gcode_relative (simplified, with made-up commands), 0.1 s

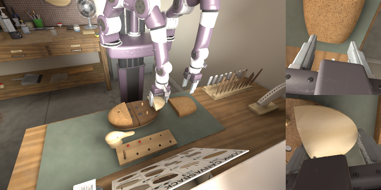R 391 -10 104, 0 0 -100, 3 100 0, 88. L 393 191 156, 0 0 -100, -100 3 1, 62. Base. Camera 869 -335 644, -69 32 -65, 39 92 4

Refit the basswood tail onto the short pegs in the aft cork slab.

T1 G91 G1 X0.3 Y1.0 Z-5.6 A0.0 B0.0 C0.0 S78.4
